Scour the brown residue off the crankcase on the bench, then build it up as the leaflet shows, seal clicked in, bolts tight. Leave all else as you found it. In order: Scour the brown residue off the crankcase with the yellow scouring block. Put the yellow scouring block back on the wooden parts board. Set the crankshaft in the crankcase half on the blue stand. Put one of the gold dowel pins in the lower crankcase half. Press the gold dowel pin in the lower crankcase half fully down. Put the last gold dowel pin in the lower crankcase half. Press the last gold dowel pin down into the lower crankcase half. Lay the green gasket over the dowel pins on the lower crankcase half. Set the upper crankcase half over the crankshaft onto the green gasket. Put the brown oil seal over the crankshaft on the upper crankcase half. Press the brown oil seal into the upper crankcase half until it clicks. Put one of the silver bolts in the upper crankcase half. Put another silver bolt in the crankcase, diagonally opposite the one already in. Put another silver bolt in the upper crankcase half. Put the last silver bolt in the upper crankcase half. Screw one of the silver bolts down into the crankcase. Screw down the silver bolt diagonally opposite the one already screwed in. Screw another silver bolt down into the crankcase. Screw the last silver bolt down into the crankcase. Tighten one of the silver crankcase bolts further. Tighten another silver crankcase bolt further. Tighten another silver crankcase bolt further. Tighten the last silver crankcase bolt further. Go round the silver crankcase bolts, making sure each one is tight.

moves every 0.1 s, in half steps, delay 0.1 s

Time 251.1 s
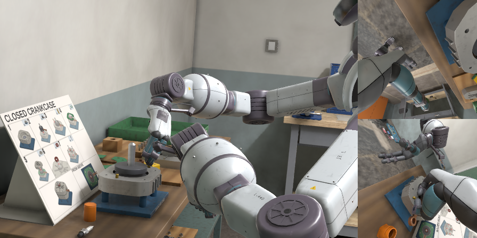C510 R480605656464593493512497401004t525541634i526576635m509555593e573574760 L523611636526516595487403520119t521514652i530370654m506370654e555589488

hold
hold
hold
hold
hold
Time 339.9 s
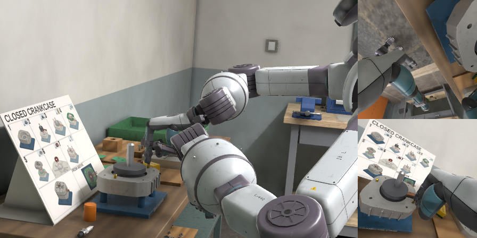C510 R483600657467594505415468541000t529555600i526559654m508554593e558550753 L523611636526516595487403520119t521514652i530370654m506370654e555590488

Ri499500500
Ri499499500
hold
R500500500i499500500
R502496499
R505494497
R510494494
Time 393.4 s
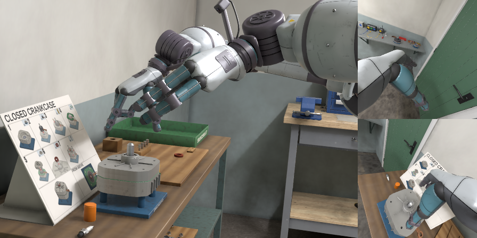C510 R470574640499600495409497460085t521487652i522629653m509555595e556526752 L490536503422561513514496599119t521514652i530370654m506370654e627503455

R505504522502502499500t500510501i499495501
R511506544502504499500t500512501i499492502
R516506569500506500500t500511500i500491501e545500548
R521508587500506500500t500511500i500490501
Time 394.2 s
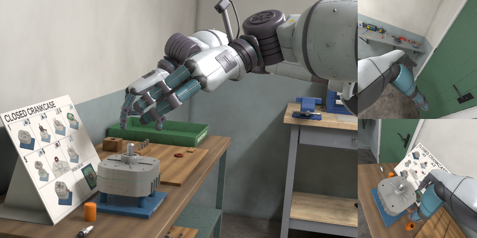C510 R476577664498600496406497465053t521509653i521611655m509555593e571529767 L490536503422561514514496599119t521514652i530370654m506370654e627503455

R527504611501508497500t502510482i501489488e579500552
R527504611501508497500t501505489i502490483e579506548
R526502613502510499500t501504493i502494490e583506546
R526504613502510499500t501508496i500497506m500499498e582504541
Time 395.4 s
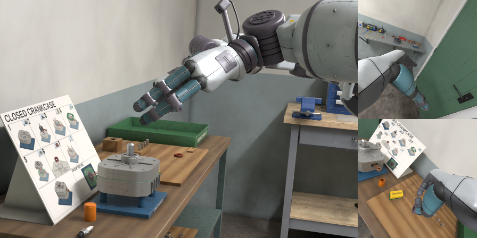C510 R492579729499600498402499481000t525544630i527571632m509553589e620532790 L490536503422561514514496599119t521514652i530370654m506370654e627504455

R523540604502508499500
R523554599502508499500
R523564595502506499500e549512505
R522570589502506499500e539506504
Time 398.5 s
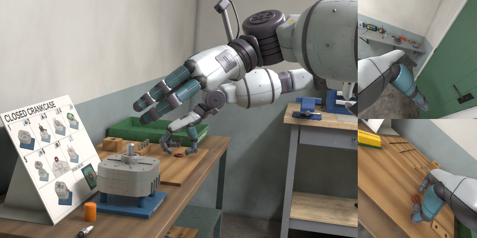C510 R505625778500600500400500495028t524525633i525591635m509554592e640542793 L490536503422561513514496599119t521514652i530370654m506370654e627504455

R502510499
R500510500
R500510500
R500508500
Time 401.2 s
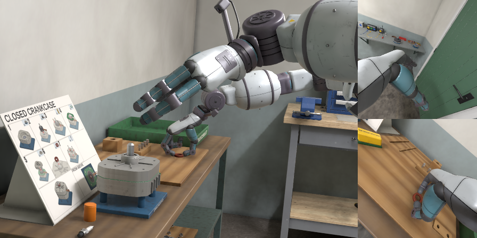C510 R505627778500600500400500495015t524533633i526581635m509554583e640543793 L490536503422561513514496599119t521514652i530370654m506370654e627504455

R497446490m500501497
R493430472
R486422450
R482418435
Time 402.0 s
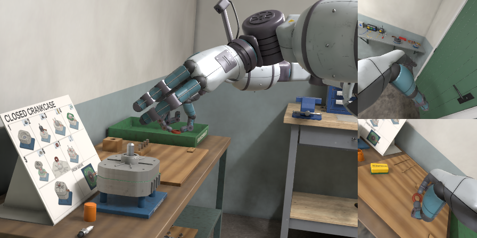C510 R500599760500600500400500495015t524533634i526581635m509555579e637538793 L490536503422561513514497599119t521514652i530370654m506370654e626504455

R478428416
R476438408
R473450403
R473460398e430484486
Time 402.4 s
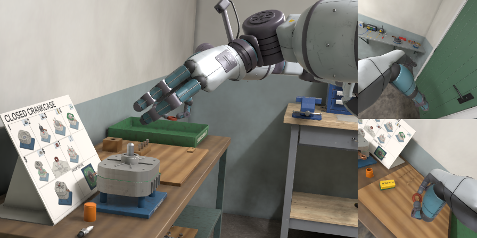C510 R496584742500600500400500495015t524533634i526581635m509555579e628535792 L490536503422561513514497599119t521514652i530370654m506370654e626504455

R472474392e427484484
R471486390e422488479
R471496390e414494472
R471500390e415498471
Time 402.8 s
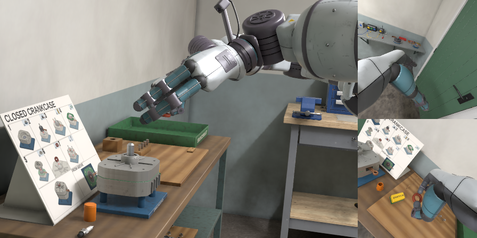C510 R490580721500600500400500495015t524533634i526581635m509555579e613533789 L490536503422561513514497599119t521514652i530370654m506370654e626503455

R471502390e412494464
R471498390
R473498389i501495498m500501499
R473502389e412500453
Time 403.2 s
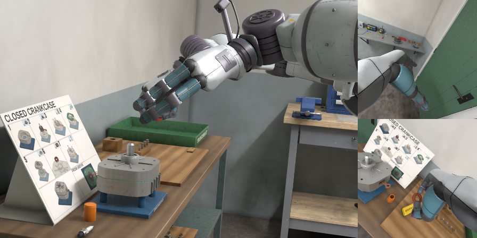C510 R484579698500600500400500495015t524533634i526581635m509555579e595531782 L490536503422561513514497599119t521514652i530370654m506370654e626503455

R470502389e411494447
R470502389e413490443
R473500389
R473502389
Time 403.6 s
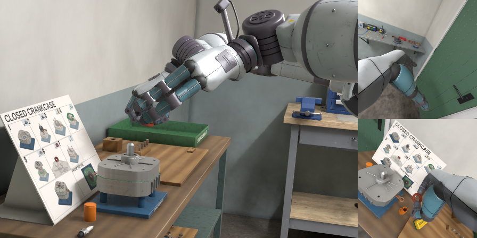C510 R478580676500600500400500495015t524533634i526581635m509556578e577531771 L490536503422561513514497599119t521514652i530370654m506370654e626504455

R474506391e418500427
R471506395e425496427
R474504404e433498430
R478504416e443500435
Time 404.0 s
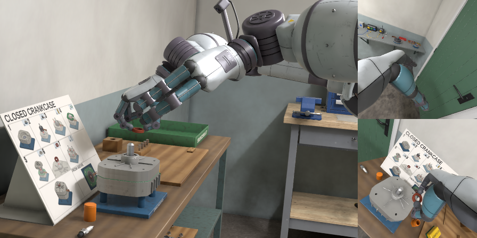C510 R472581654500600500400500495015t524533634i526581635m509556578e560530757 L490536503422561513514497599119t521514652i530370654m506370654e626504455

R484504434e458500450
R487500452
R493502472
hold
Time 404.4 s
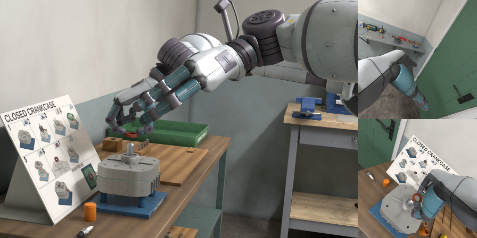C510 R469581641500600500400500495015t524533634i526581635m509556578e551530746 L490536503422561513514497599119t521514652i530370654m506370654e626503455

hold
hold
hold
R502508499
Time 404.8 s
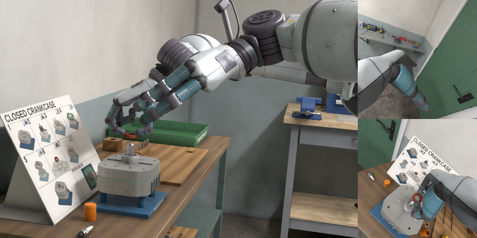C510 R469582641500600500400500495015t524533634i526581635m509556578e550530744 L490536503422561513514497599119t521514652i530370654m506370654e627504455

R504514500
R504520500
R501518502
R501518502
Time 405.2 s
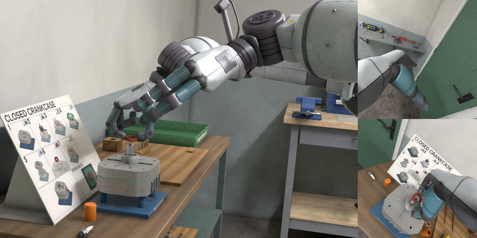C510 R469584640500600500400500495015t524533634i526581635m509556578e550532745 L490536503422561513514496599119t521514652i530370654m506370654e627504455

R501516502
R500516500
R500516500
R500520500e500504500
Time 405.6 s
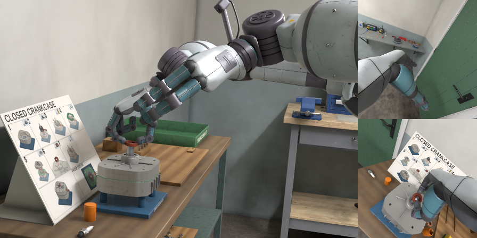C510 R469588641500600500400500495015t524533634i526581635m509556578e550534745 L490536503422561513514496599119t521514652i530370654m506370654e627504455

R500522500
R500522500
R500522500
R500516500
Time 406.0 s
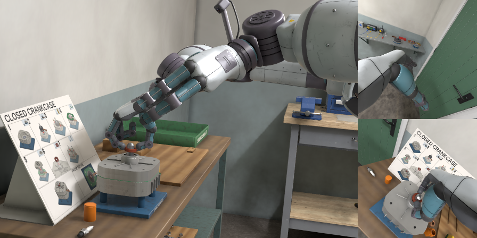C510 R469592641500600500400500495015t524533634i526581635m509556578e550535745 L490536503422561513514496599119t521514652i530370654m506370654e627503455

hold
hold
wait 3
R500498500
hold
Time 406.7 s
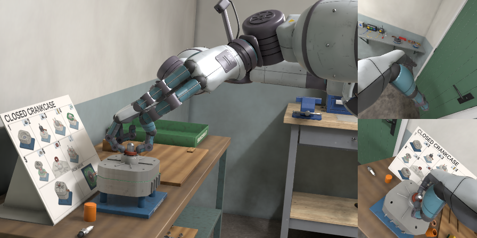C510 R469593641500600500400500495015t524533634i526581635m509556578e550537745 L490536503422561513514496599119t521514652i530370654m506370654e627503455

hold
hold
hold
R500506500
R500510500
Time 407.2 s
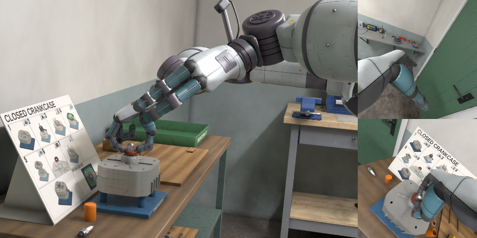C510 R469593641500600500400500495015t524533634i526581635m509556578e550536745 L490536503422561513514496599119t521514652i530370654m506370654e627504455

R500512500
R500512500
R500512500
R500500500t500505497
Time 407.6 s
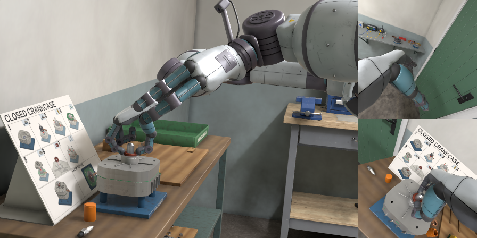C510 R469595641500600500400500495016t524533634i526581635m509556578e550538745 L490536503422561513514497599119t521514652i530370654m506370654e627503455

Rt501505498i501493499
Ri501493498
Rt500505498
Rt500506498
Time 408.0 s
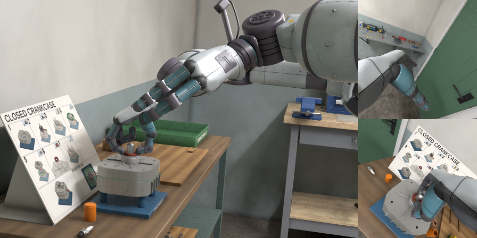C510 R469595641500600500400500495015t525533634i526581635m509556578e550538745 L490536503422561513514496599119t521514652i530370654m506370654e627504455

hold
Rt500503499i500496499
Rt500501500i500499500
Rt500499500i500501500
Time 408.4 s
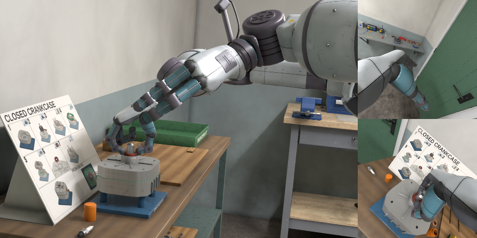C510 R469595641500600500400500495015t525533634i526581636m509556578e550538745 L490536503422561513514496599119t521514652i530370654m506370654e627504455

hold
Rt500498500i500502500
Rt500498500i500502500
Rt501496500i500504500
Rt500498500i499504500m500499506
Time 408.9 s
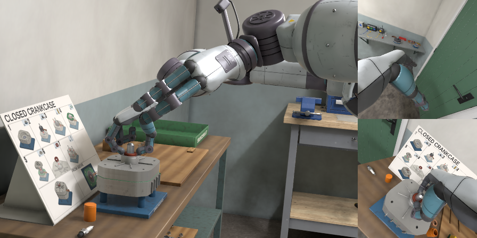C510 R469595641500600500400500495018t524531634i526583635m509556578e550538745 L490536503422561513514496599119t521514652i530370654m506370654e627504455

Rt500500499m500497509
Rt499501500m500499510
R498498501m500500507
R497494499m500501505
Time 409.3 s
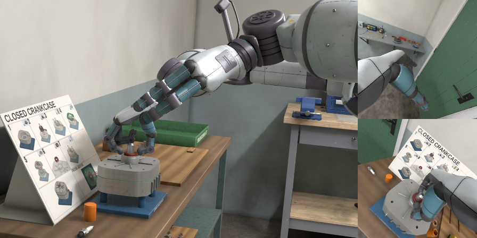C510 R469595641500600500400500495020t525530633i525586635m509554587e550538745 L490536503422561513514496599119t521514652i530370654m506370654e627504455

R497488499m500500504
R499486498
R500488500
hold
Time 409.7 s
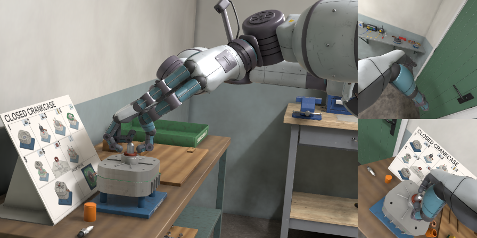C510 R469593641500600500400500495020t524530634i525586635m509554592e550537745 L490536503422561513514496599119t521514652i530370654m506370654e627503455

hold
Rt500502500i500498500
Rt500505500i501495500
Ri501495500
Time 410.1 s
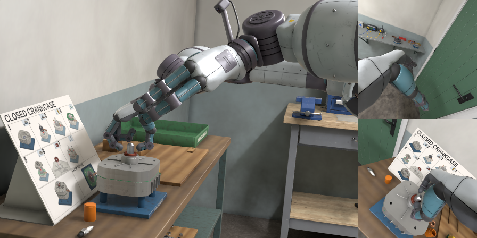C510 R469592641500600500400500495019t524531634i525586635m509554593e550537745 L490536503422561513514496599119t521514652i530370654m506370654e627504455

Ri501495500
Ri500495500
Rt500502500
Rt500502500i500498500
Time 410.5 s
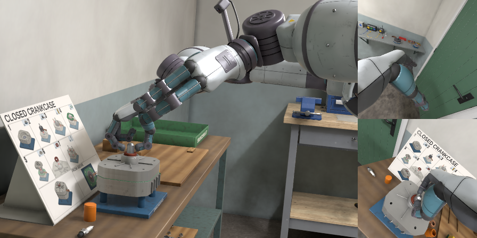C510 R469592641500600500400500495011t524535634i526579635m509554593e550537745 L490536503422561513514496599119t521514652i530370654m506370654e627503455

Rt500503500
Rt500499499i500498499
Rt500501498i500496498m500500497
Rm500499496
Rt500502499i500498499
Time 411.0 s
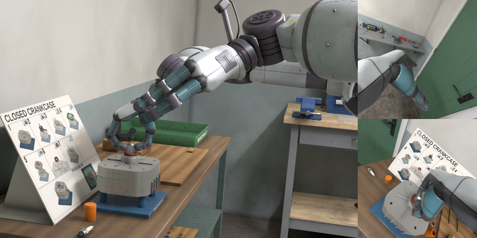C510 R469592641500600500400500495008t524536633i527575634m509554591e550537745 L490536503422561513514496599119t521514652i530370654m506370654e627504455

Rt500502500i500498500m500500496
Rt500503500i500498500m500500496
Rm500500496
Ri500498500m500500496
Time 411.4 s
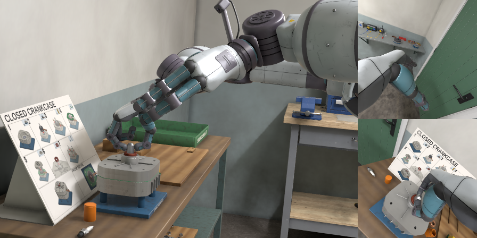C510 R469592641500600500400500495006t524537633i527574634m509554586e550537745 L490536503422561513514496599119t521514652i530370654m506370654e627503455

R500502500t500501500m500501498
R500508500i500499500m500501501
R500512500m500500503
R500516500m500500504
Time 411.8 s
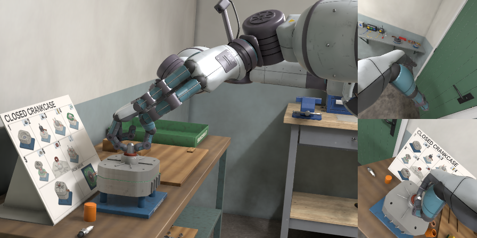C510 R469593641500600500400500495007t524537633i527574635m509554584e550537745 L490536503422561513514496599119t521514652i530370654m506370654e627503455

R500514500m500500503
R500516500m500500503
R500520500i500500501
R500524500t501500500m500500502
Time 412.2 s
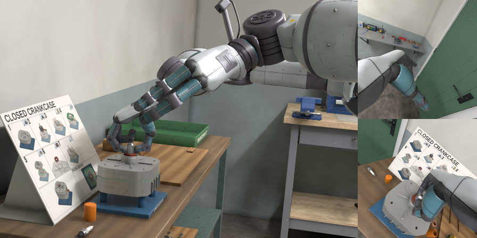C510 R469594640499600499400499495007t524537632i527574634m509554588e550538745 L490536503422561513514497599119t521514652i530370654m506370654e627503455

R498526501
hold
R500524500m500500501
Rt500501501i500499501
Rm500500499
R500522500
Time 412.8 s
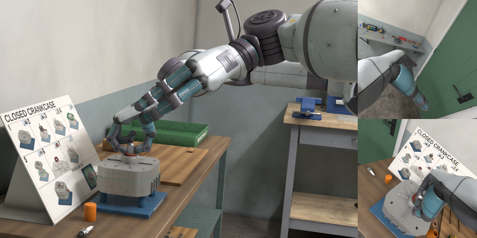C510 R469594641499600499400499495006t524537632i527574633m509554590e550539745 L490536503422561513514497599119t521514652i530370654m506370654e626503455

R500514500t500501500i500499500m500500499
R500504500t500499500i500501500m500500501e499492498
R500494500e499486498
R500482500t500498500i500501500
R500466500i500501500
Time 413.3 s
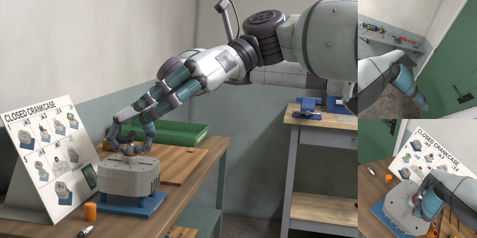C510 R469594641500600500400500495008t524537632i527575633m509554590e550537745 L490536503422561513514497599119t521514652i530370654m506370654e627503455

R500452500t500497500i499503500
R500446500t500494501i499508501m500500501
R500444500t500491501i498511501m500500502e499466498
R500452500t500494501i498509501
